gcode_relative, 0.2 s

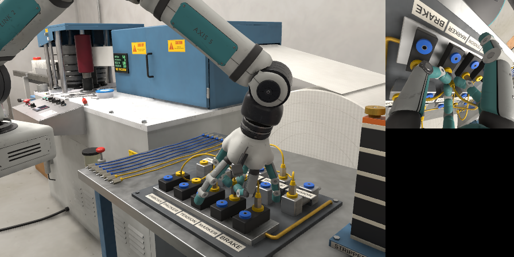R 315 -488 876, 12 34 -93, 67 66 33, 10, tips 0 -9 129, 89 -29 145, 11 9 133, -12 10 133, -89 -29 146. Base. Camera -289 -756 1189, 82 50 -26, 51 -86 -3

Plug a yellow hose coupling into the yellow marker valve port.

G91 G1 X0.1 Y0.0 Z-1.4 A0.0 B0.0 C0.0 S0.3
